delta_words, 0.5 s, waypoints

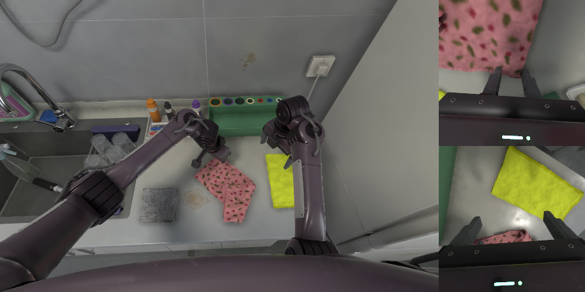R 191 609 384, 0 100 0, 55 0 -84, 110. L 0 702 422, 18 97 19, -76 2 64, 35. Base. Camera 721, 0 83 56, 100 0 0

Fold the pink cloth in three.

R right 0 L right 3 near 3 tipaway 1 tipleft 2 close 9 B500500500
